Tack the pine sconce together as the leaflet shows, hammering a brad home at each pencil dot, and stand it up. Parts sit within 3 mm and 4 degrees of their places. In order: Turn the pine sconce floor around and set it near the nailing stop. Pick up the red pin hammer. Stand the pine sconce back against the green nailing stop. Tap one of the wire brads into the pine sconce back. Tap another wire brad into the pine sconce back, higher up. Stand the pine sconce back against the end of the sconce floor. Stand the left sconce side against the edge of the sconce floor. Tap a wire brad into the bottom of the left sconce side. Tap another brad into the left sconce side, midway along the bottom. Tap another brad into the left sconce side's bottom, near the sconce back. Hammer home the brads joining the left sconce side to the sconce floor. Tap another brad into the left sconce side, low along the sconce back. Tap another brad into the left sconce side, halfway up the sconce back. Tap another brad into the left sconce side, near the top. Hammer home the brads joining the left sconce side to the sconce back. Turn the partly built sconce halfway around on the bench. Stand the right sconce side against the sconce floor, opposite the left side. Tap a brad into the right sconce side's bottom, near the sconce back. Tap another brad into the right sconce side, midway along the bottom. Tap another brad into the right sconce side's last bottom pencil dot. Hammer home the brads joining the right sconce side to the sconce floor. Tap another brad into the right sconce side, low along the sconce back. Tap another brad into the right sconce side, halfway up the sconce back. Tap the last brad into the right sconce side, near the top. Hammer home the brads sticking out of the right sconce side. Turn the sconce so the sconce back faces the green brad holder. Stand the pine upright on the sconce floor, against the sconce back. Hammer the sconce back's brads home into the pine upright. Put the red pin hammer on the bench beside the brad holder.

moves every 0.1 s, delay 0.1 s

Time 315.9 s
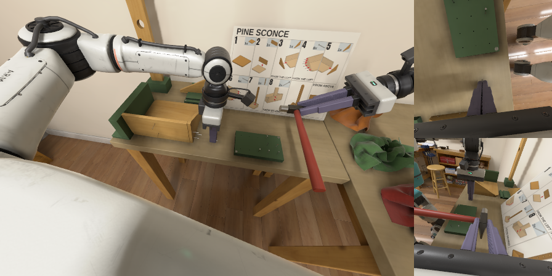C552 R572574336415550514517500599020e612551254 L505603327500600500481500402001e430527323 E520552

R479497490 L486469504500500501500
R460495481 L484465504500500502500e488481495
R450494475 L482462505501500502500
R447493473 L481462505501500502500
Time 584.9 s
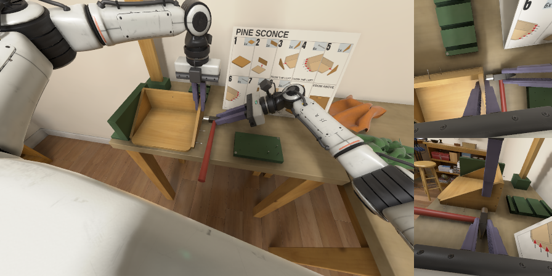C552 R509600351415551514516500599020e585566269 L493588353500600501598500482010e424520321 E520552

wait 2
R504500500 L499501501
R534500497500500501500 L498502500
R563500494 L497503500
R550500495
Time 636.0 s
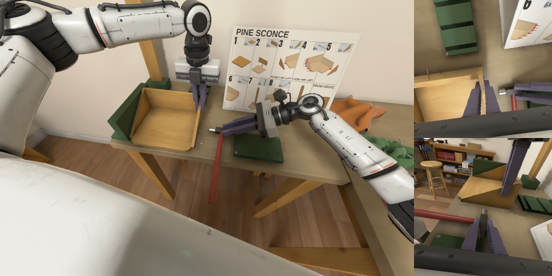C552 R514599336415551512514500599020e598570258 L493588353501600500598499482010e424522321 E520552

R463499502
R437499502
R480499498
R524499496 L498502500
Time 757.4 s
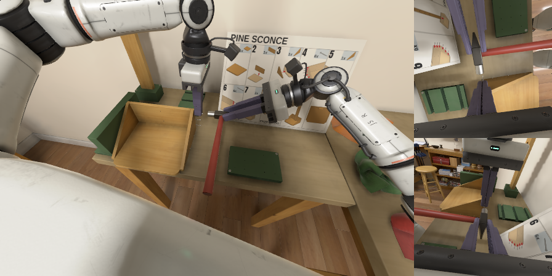C552 R513580336414549515517500599020e600565260 L491581340497600500482500402001e421518320 E520552

R497504501500500505500
R499501500500500502500
hold
hold
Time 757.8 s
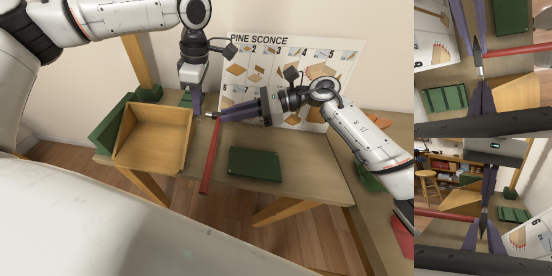C552 R511581336412545516518500598020e599568259 L491582340497600501482500402001e420519319 E520552

R495500500
R491499500499500501500
R488499500
R488499501499500502500
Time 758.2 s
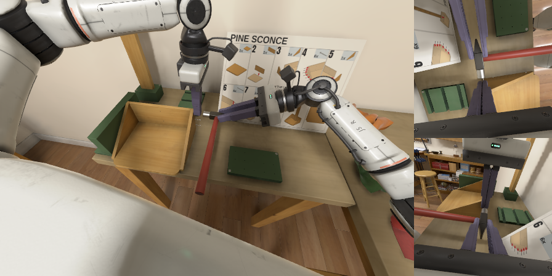C552 R509581337412545516518500598020e598568259 L491582340497600501482500402001e420519319 E520552

R488498501500500503500
R484497501 L498500500
R483497500
R485497500 L498500499
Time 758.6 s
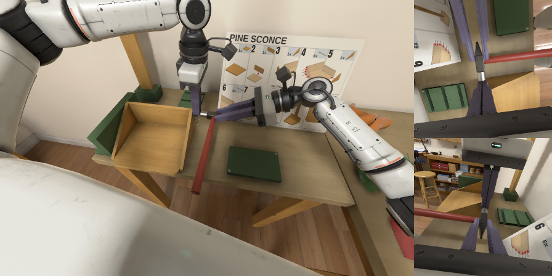C552 R507581337412544516518500598020e597569260 L490581340497600501482500402001e419518319 E520552

R489498499
R493498499499499501500
R493498499
R494498499 L498501499
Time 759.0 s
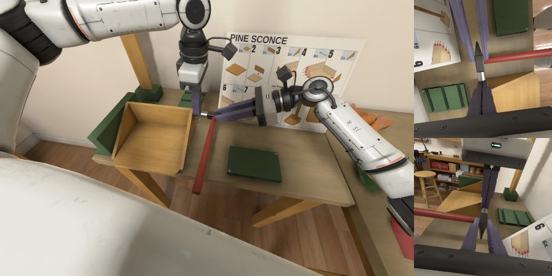C552 R507581337412545516518500598020e597568260 L490581340497600501482500402001e419518319 E520552

hold
hold
L499500500500500500500
hold
hold
hold
L499500500500500500533
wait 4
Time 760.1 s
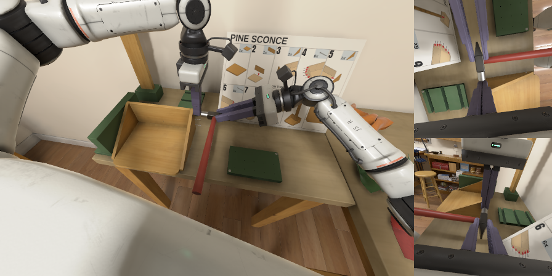C552 R507581337412545516518500598020e597568260 L490582340497600501482500402001e419519319 E520552

hold
hold
hold
hold
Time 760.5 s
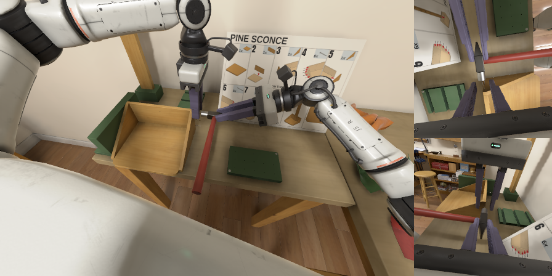C552 R507581337412545516518500598020e597568260 L491581340497600501482500402034e419519319 E520552

R493499499
hold
hold
hold
hold
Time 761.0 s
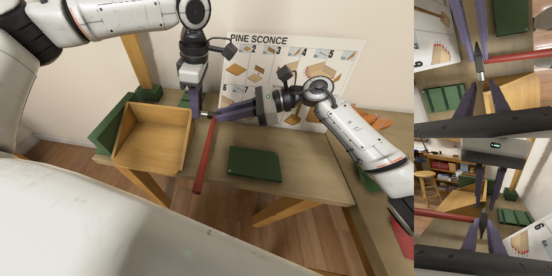C552 R507581337412545516518500598020e597568260 L491581340497600501482500402034e419519319 E520552

L498500500500500501500
L497500500
hold
hold
R494499498
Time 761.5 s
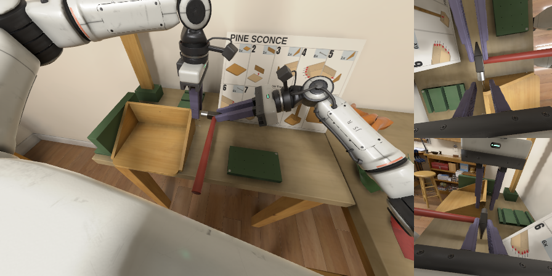C552 R507581337412544516518500598020e597568260 L490581340497600501482500402034e419518319 E520552

R495499497 L498501500
L503502499
L508502498
L513502497
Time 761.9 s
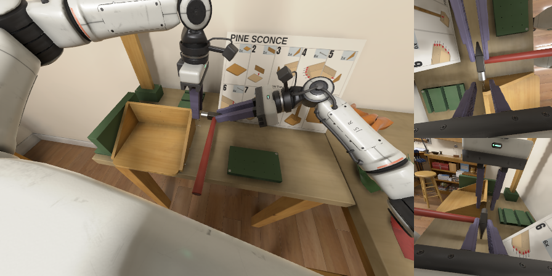C552 R507581336412545516518500598020e598569259 L491582340497600501482500402034e420519320 E520552

L514502497
L512502497
L509503498
R495498499
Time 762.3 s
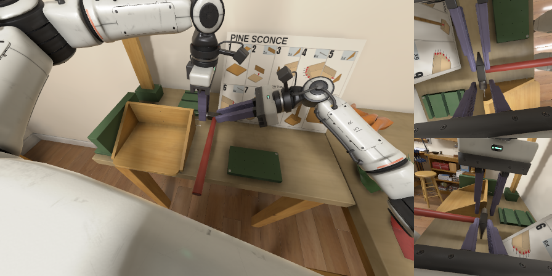C552 R507581336412545516517500598020e598569259 L497583338496600501482500402034e426519321 E520552

L501501500
L500500500500500500466
hold
hold
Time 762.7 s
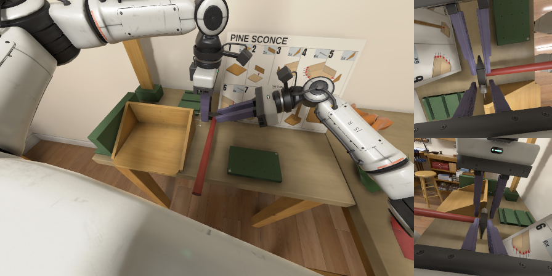C552 R507581336412545516518500598020e598569259 L498583338496600501482500402034e427519321 E520552

hold
hold
hold
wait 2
R494498500 L499499501
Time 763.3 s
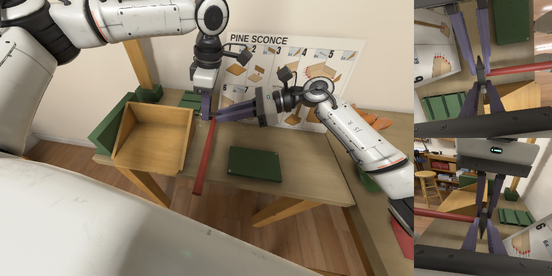C552 R507581336412545516518500598020e598569259 L498583338496600501482500402021e427519321 E520552

R492498500 L498499501
R490498499500500502500
R489498499 L497500501
hold
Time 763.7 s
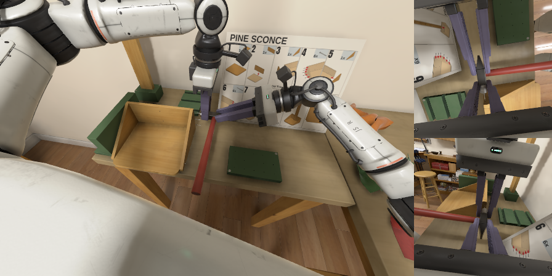C552 R507581336412544516518500598020e597568260 L498583338496600501481500402021e426519321 E520552

R489498499
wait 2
R487498500500499503500
R484498500 L498500501
R481497500500499504500 L497500501
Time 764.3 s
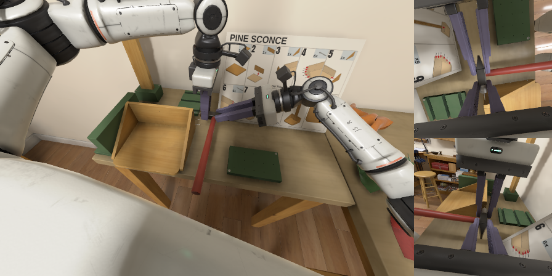C552 R507581337412544516518500598020e597569260 L497583339496600501481500402021e426519321 E520552

R478497499 L496500501
R478496499
hold
R478497498 L497500500
hold
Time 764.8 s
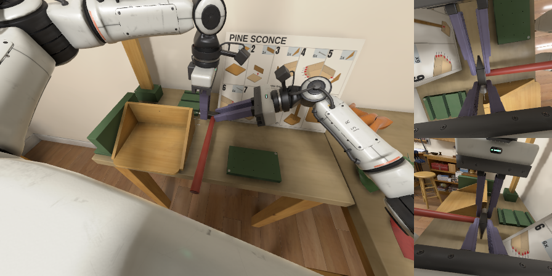C552 R506581337412544516518500598020e596569260 L497583339496600501481500402021e425519321 E520552

hold
R479497498500499504500 L498500500
R478497499
R476497499
R474497499500499504500 L497500500
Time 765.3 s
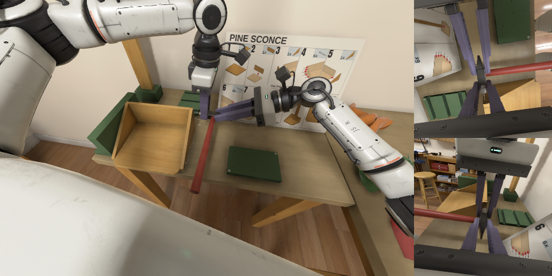C552 R506581337411544516518500598020e596569260 L497583339496600501481500402021e426519321 E520552

R472497499 L497501501
R471497499
hold
hold
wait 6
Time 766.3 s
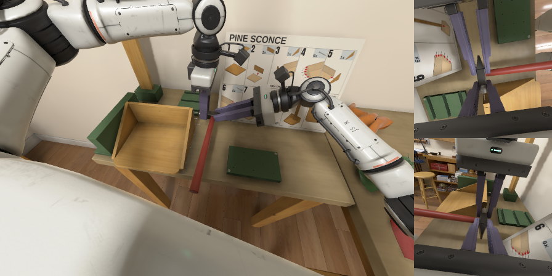C552 R506581338412544517519500598020e596569260 L496583339496600501481500402021e425519321 E520552

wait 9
L497500500
hold
hold
hold
hold
hold
R471496499
hold
hold
R471496498500499505500
hold
hold
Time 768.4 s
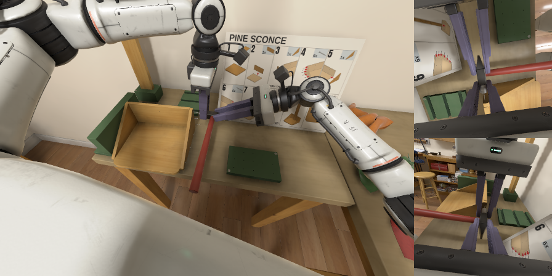C552 R505581338411544517519500598020e596569260 L496583339495600501481500402021e425519321 E520552

hold
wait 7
R479497498500498503500
R486497498500498502500
R493498498500499501500
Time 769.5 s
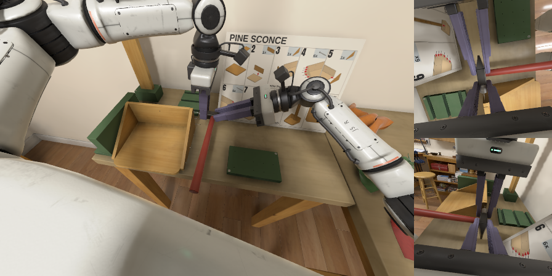C552 R506581337412544516518500598020e596569260 L497583339496600501481500402021e425519321 E520552

R500499498500499501500 L497501500500500499515
R504500498499499500500
R507500498 L497500501
R508500498 L498500501
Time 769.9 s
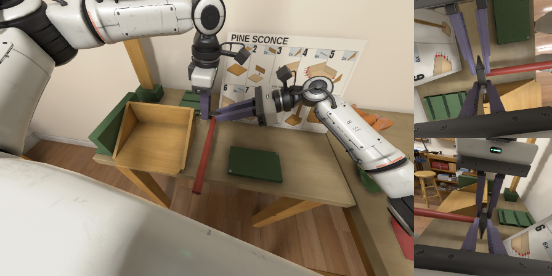C552 R507581337412545516518500598020e598568260 L498583338498600501481501402021e426519321 E520552

hold
hold
R499499500 L498500501
hold
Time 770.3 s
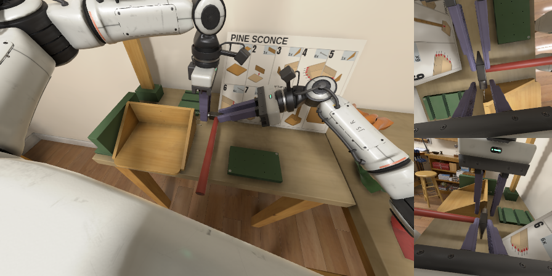C552 R509581336412545515517500598020e598568259 L497583339497600501481500402036e426519321 E520552

hold
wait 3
L501500499
L502500499
hold
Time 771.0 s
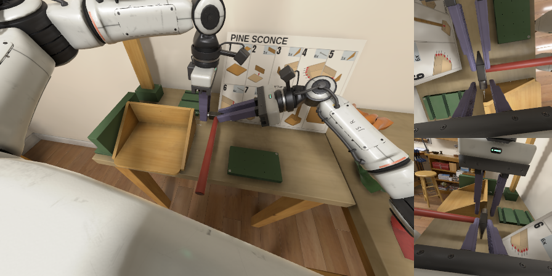C552 R509581337412545515517500598020e598568259 L497583339497600501481501402036e426519321 E520552

hold
hold
R511498498499500497500 L496482501
R522497496498499494500 L489467502500500500497e493484495
R528497495 L472474504e477489492
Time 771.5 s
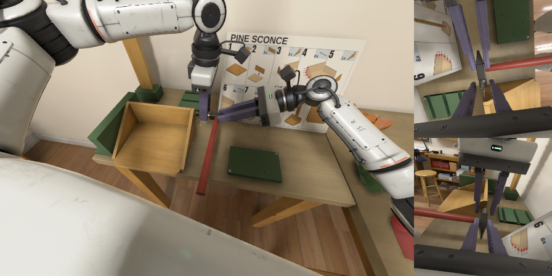C552 R511581336413547515517500598020e599567259 L497580339497600501481500402036e426518321 E520552

R527499495 L456491507499500499500e461500489
R517500497 L448498509
L448500508499500499500
L456505507500500499497
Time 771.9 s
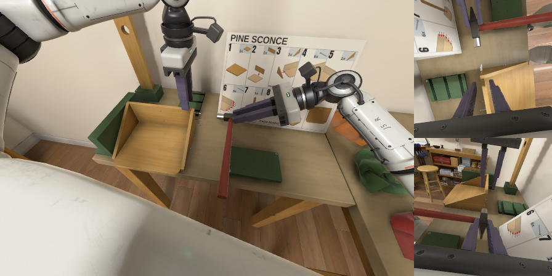C552 R521581334414550514516500599020e604565256 L480574342499600500482500402033e411517316 E520552

L467510505
L482507503
hold
L500500500
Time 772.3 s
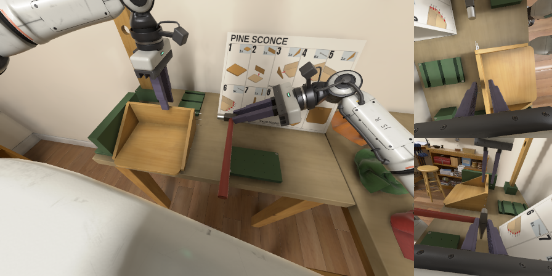C552 R521581334414550514517500599020e604565256 L465576344500600500481501402030e399521310 E520552

hold
L500503500
L500515500500499500500
L500529500
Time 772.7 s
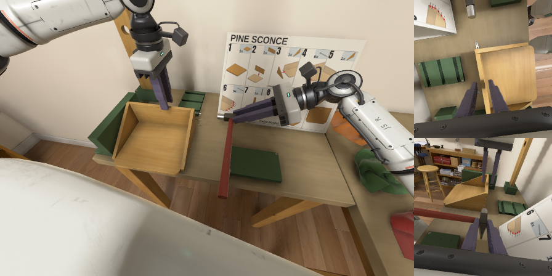C552 R521581334414550514517500599020e604565256 L465577344500600500481500402030e399521310 E520552

L501535501500499500500e498509500
L501533501
L500519500
L500506500
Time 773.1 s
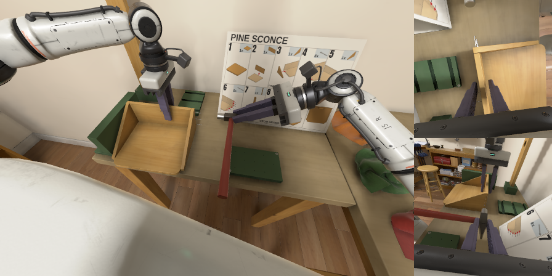C552 R521580334414550514517500599020e604565256 L465590345500600500483500401030e398525311 E520552

L500500500
L500500500500500500470
hold
hold
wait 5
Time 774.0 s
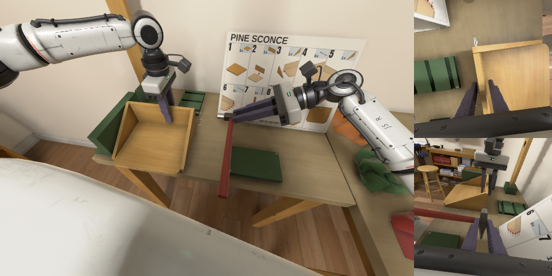C552 R521580334414550514517500599020e604565256 L465592344500600500483500401030e398526311 E520552

hold
hold
hold
hold
R510503502 L499500501
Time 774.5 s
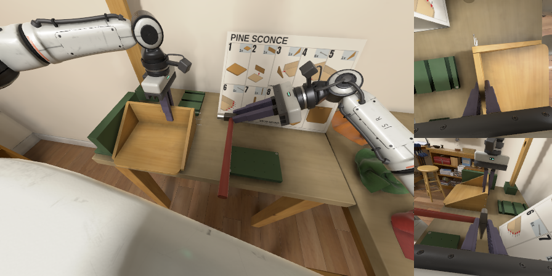C552 R521580334414550514517500599020e604565256 L465592344500600500483500401011e398526311 E520552

R519506503500501500500 L498501501
R514504502
R495500502
R444495506
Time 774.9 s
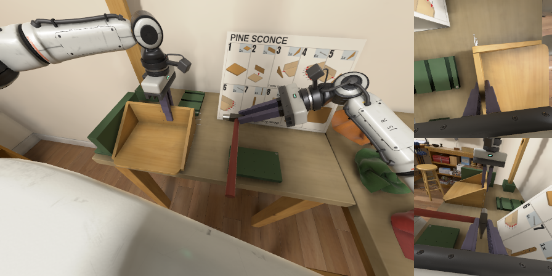C552 R526582335415550515517499598020e605565255 L465592344500600500483500401010e398526311 E520552

R408491508
R458494502499500500500
R531500496
R554508495
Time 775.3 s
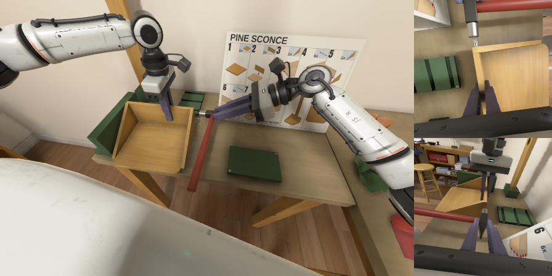C552 R506579337415551515518500598021e597564263 L465592345499600500484500401011e398526311 E520552

R553505496
R530502497
R510500499
hold
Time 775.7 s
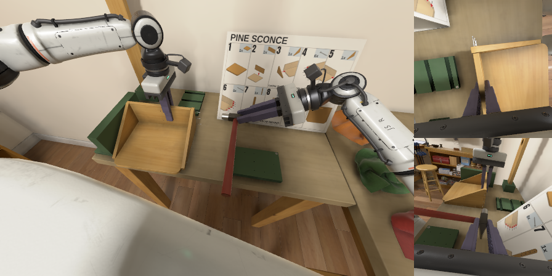C552 R526582336415550515517500598020e604565255 L465592345500600500483500401010e398526311 E520552

hold
R443494506499499500500
R400489510499497501500
R452494503
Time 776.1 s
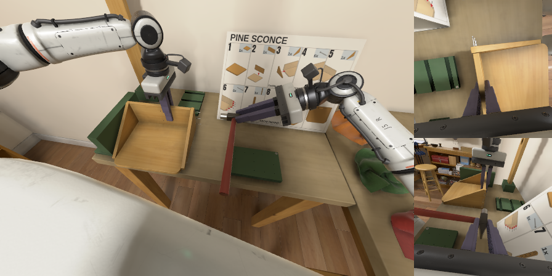C552 R517582337414550515517500599020e600565259 L465592345499600500483500401010e397526311 E520552

R531501496
R554508495
R553504496
R530502497
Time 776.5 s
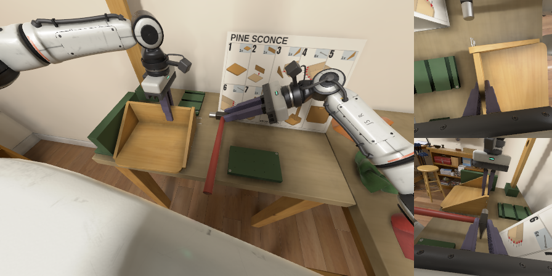C552 R518582337414550513515500599021e601565259 L465592345499600500483500401010e398526311 E520552

hold
R500499500
hold
hold
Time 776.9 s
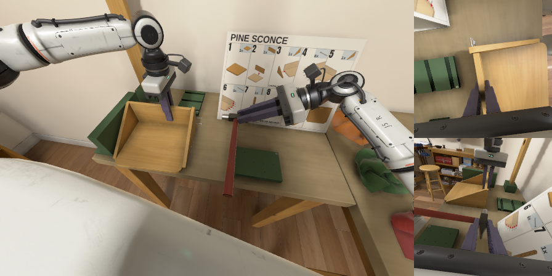C552 R525582336414550513515500599021e603565257 L465592345499600500483500401010e398526311 E520552

hold
R444494507499499500500
R402490512
R453495505
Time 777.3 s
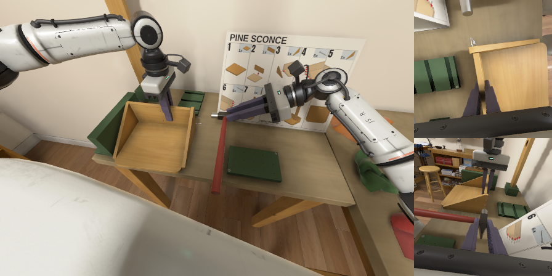C552 R509581338414550511513501599020e599565261 L465592345499600500483500401010e397526311 E520552

R531500497500499502500
R554507495
R554505495
R530502497
